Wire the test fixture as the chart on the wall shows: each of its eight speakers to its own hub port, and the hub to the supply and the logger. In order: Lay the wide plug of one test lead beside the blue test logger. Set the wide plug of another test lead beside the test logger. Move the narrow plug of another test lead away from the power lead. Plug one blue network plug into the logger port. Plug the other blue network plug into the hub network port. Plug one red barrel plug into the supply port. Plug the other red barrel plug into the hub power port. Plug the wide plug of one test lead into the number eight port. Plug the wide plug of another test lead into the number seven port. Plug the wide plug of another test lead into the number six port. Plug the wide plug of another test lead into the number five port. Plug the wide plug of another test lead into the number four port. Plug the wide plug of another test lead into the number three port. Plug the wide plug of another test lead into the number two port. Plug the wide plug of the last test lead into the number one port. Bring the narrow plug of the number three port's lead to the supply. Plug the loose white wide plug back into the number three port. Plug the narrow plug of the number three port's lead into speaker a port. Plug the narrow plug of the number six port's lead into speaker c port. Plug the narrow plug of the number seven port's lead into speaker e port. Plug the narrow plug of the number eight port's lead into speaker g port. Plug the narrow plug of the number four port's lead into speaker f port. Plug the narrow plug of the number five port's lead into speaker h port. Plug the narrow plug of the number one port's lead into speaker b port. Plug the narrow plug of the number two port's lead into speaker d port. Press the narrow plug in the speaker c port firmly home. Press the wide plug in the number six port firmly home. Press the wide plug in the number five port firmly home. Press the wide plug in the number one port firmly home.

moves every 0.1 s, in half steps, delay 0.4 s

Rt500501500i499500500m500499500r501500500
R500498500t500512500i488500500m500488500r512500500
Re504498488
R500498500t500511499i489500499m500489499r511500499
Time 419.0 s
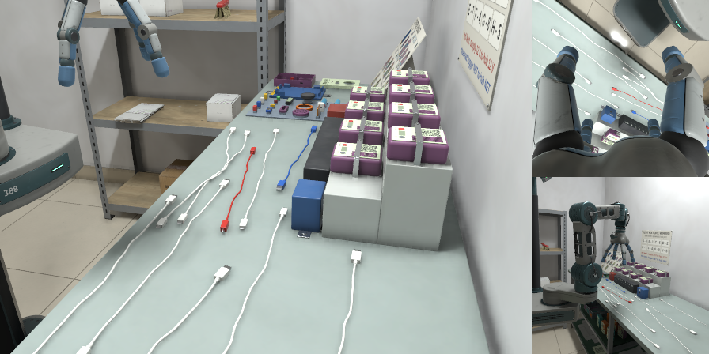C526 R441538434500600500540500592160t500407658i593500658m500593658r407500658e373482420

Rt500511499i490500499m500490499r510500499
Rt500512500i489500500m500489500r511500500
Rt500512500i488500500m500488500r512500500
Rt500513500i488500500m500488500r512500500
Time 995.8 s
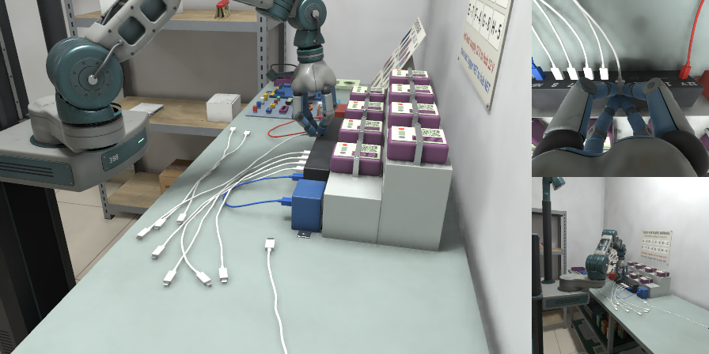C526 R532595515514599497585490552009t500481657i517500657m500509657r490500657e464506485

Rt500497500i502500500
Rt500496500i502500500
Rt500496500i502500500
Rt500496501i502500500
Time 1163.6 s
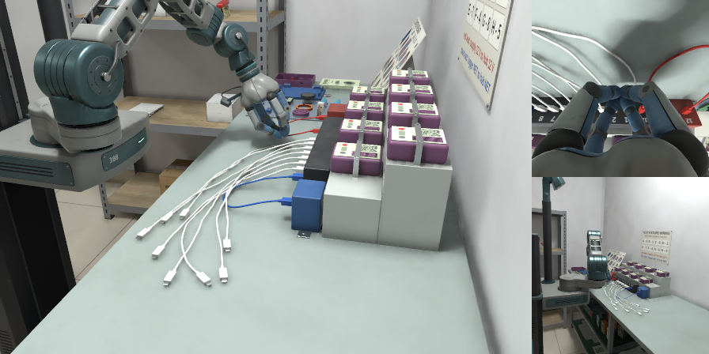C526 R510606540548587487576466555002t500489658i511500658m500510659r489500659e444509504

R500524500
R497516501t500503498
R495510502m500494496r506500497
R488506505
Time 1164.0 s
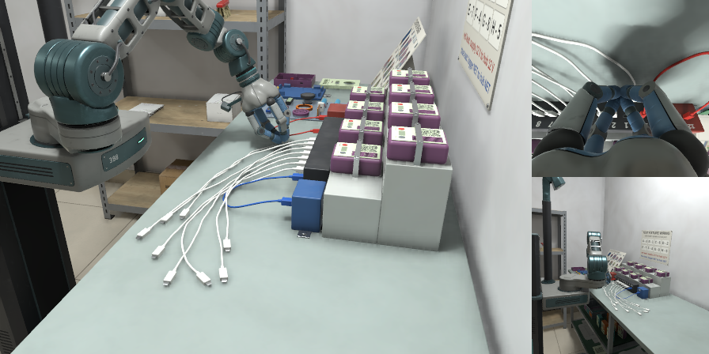C526 R510611540548587487576466555002t500489658i512500658m500510659r488500658e445511506

R480506508t500505498i493500497m500491495r509500496
R474506511t500516491i476500485m500473483r527500484
R468506515t500527482i462500470m500459467r541500468
R465504516t500530477i457500462m500454458r545500460
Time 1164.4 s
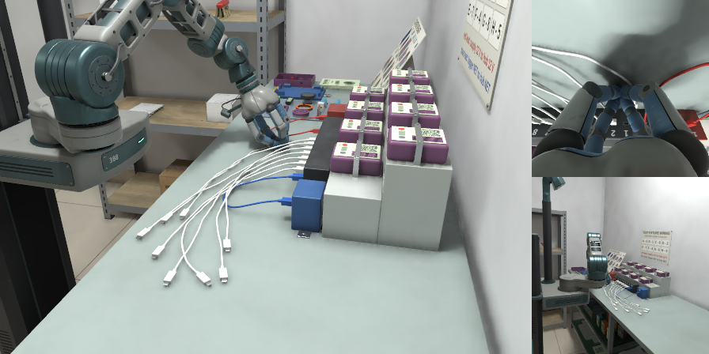C526 R510614541548587487576466555002t500489657i511500657m500510659r488500658e445513507

R465504516m500454459
R465504516t500529478
R467502517i458500463
R467502517e490492515
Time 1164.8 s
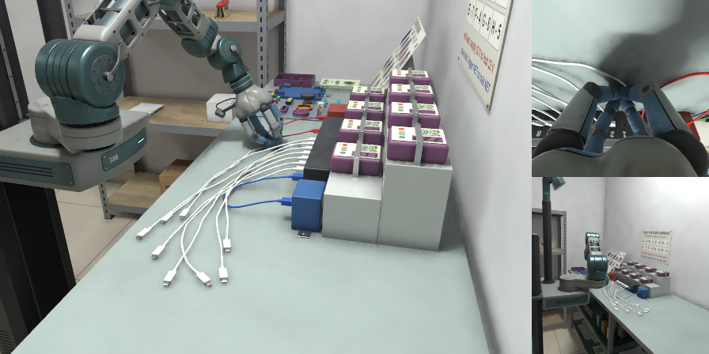C526 R505615543548587488576465555000t500491656i509500656m500509658r491500657e442513509

R468504515t500530479i457500463m500454459r545500461e492490516
R474502511e494490512
R480498508t500530478e495490506
R491488504i457500462m500454458r545500460e497490501
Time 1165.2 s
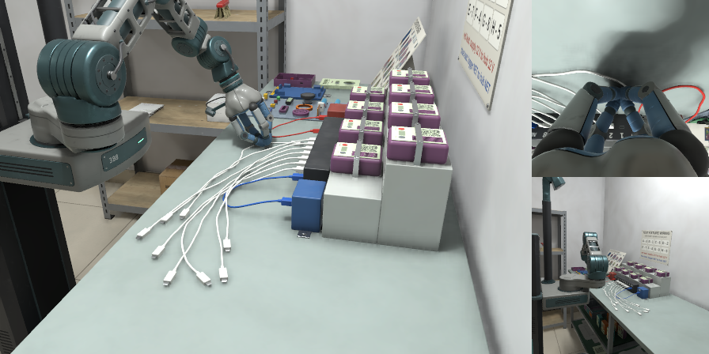C526 R498615547548587488576465555000t500492656i509500656m500508658r491500657e439512511

R500474500e499484493
R504458497
R506446496
R505446498
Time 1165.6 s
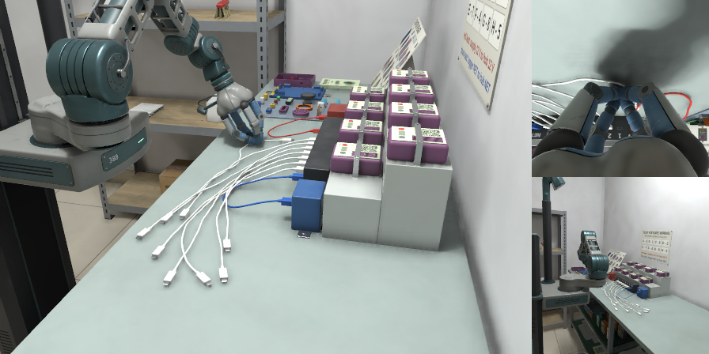C526 R493614549548587488576466555000t500492657i509500657m500508658r491500658e437509512

R503456499
R500474500t500526481i461500467m500458464r541500465
R500490500t500521485i468500475m500465472r534500473
Rt500515490i475500483m500473480r526500481
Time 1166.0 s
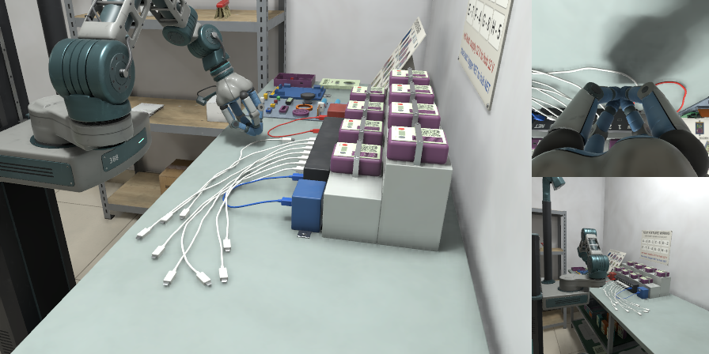C526 R494605548548587488576466555000t500492657i509500657m500508658r491500658e437504508

R500500500t500510494i484500490m500481488r518500489
Rt500504498i493500496m500490494r509500495
R499502497t500501499i497500498m500494497r505500497
R499506493501500503500
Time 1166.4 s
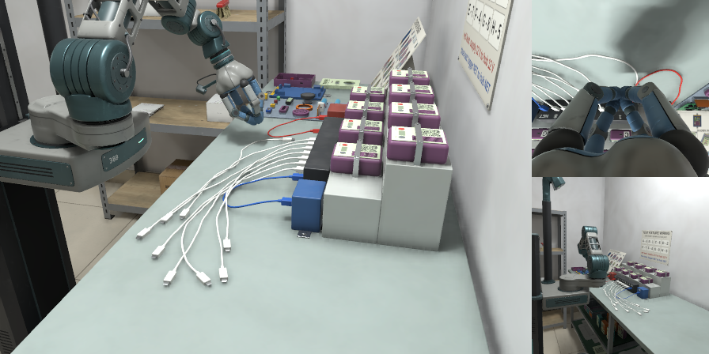C526 R494600548548587488576466555000t500491657i509500657m500509658r490500658e437502507

R501512485501500507500i496500497m500494496r506500496
R502516479503500508500
R502520474503500511500
R500520473503500511500r506500497
R502516479503500508500
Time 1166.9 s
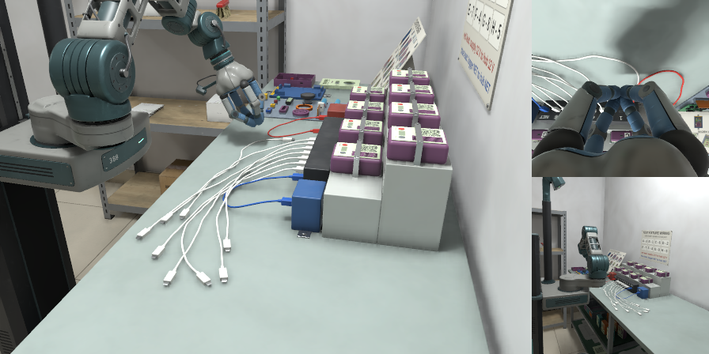C526 R494601547547588488577467555002t500489657i512500658m500510659r489500658e437502507

R500512487502500505500i496500498
R500506491r505500497
Rt500502499
Rm500494497
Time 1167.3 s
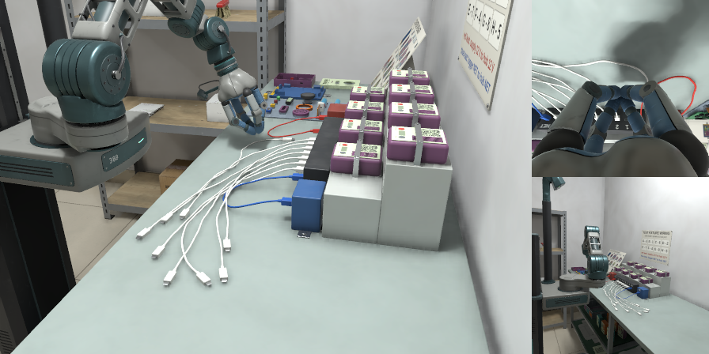C526 R494606542540591490579471554002t500489657i512500657m500510658r488500658e439502502

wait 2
R500506500
R500514500
R500522500
R500528500
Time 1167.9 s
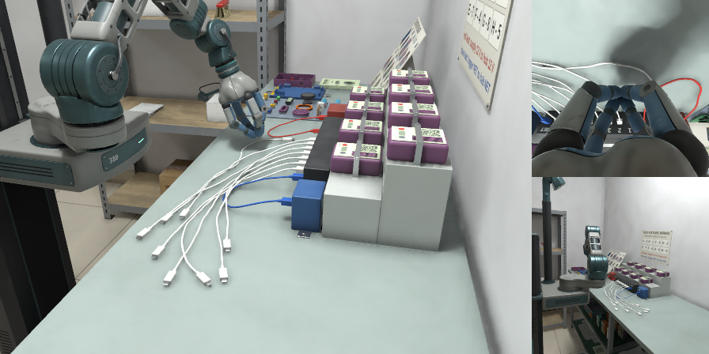C526 R494606541539591490579472554002t500489657i512500657m500510658r488500658e439502502

R500528500
R500524500
R496518498
R494512499
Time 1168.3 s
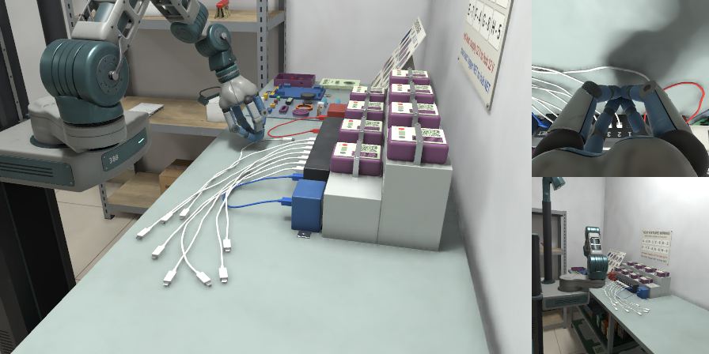C526 R494611541539591490579472554002t500489657i512500657m500510658r488500658e440504504

R488506496
R480506494t500510495i485500492m500483490r517500491
R473506491t500521487i469500478m500466475r533500476
R468504488t500530478i458500463m500455459r544500461
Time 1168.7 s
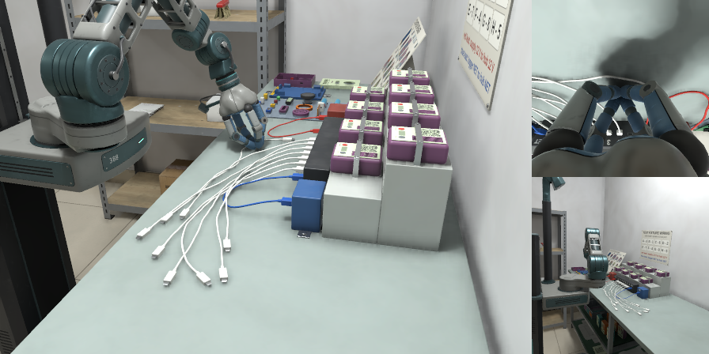C526 R494614541539591490579472554002t500489657i511500657m500510658r488500658e441505505

R466504487499500502500r544500461e489484499
R464502486i459500464m500455460e494478504
R465502489i458500464
R465502489m500455460
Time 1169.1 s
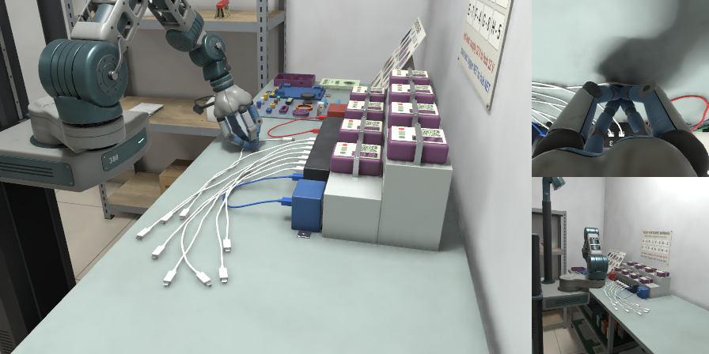C526 R489615539539591490579472554000t500492656i509500656m500508657r490500657e438504504

R464502486t500529479r544500462e488486501
R466502487i458500463m500454459e493482505
R466504487i457500463r545500461e493484505
R464504486e491486504
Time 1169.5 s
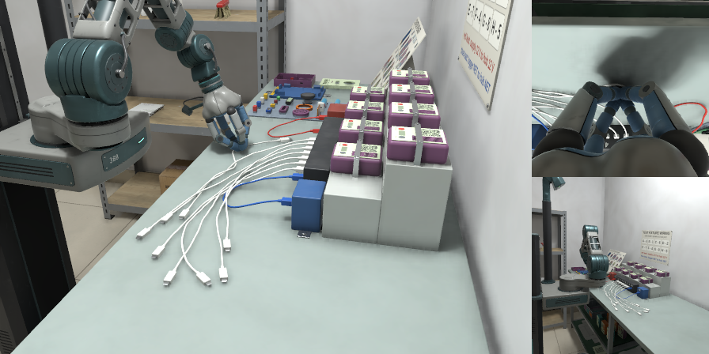C526 R481615537539591490579472554000t500492656i509500656m500508658r491500657e435500504

R464504486e489488503
R467504490e492488507
R473502491e495488506
R481498493e496490503
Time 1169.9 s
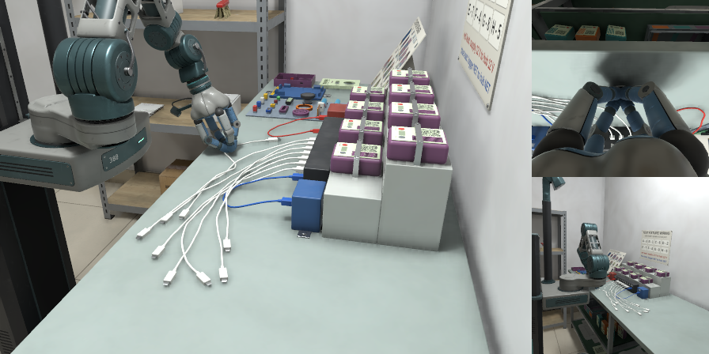C526 R475615535539591490579472554000t500492656i509500656m500508658r491500658e434497504

R489488495
R498474499r544500461
R504458502t500528480i459500465m500455461r543500463
R507446504t500530479i457500462m500454458r545500460
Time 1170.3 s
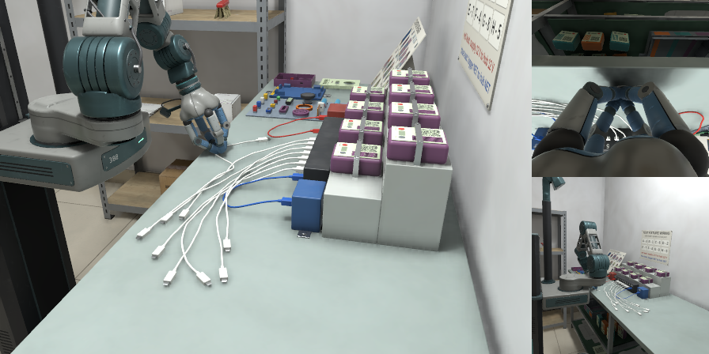C526 R469615533539591490579472554000t500492656i509500657m500508658r491500658e432495505

R506446501
R503456499t500530478
R500474500
hold
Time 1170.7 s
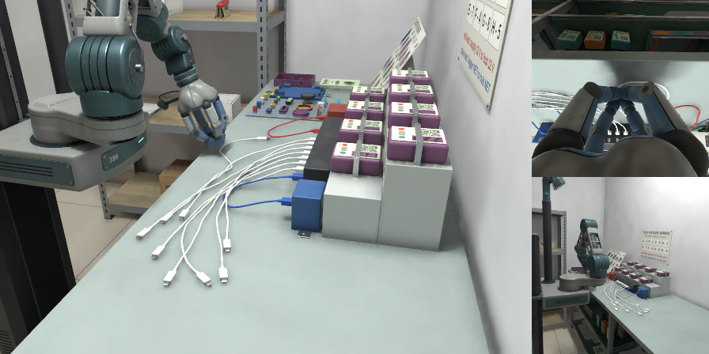C526 R469606533539592490579472554000t500492656i509500657m500508659r491500658e431490499

Rt500526481i461500467m500458463r541500465
Rt500521485i468500475m500465472r534500473
Rt500516489i474500482m500471479r528500480
R508494506500498500500t500511492i480500486m500477483r522500484
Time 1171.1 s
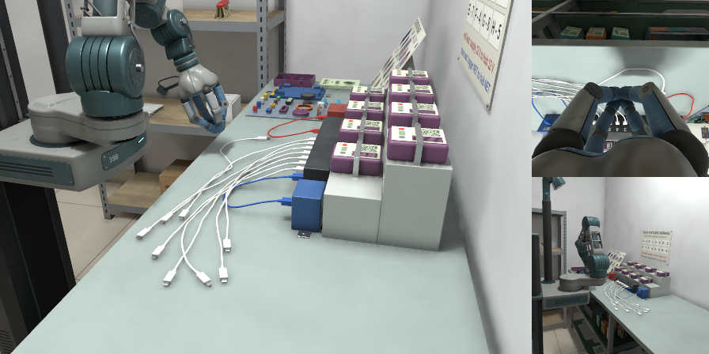C526 R469600533539592490579472554000t500492657i509500657m500508659r491500658e431488495

R520486514500496500500t500498497i497500494m500496492r504500493
R538478531500490500500t500485501i513500500m500514499r487500499
R555472546500484500500t500483502i517500501m500518500r483500500
R567478557499476497500
R574492562499470497500t500495501i507500501m500508501r493500501
